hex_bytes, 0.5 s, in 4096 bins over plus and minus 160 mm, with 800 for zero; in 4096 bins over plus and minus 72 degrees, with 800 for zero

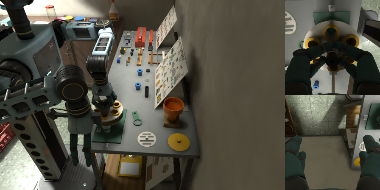R -162 484 359, 0 100 0, 6 0 100, 112, tips 19 -66 131, 19 66 131, -19 66 131, -19 -66 131. L -168 598 640, 0 100 0, -100 0 10, 0, tips 19 10 127, 19 -5 125, -19 -20 131, -19 19 131. Base. Camera 1631, 0 64 77, 100 0 0

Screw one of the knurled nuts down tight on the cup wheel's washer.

8008008008008008000008008008008008008008008008008008008007A68B4802803805DC6FEB800800800800800800800800800800800800800800800
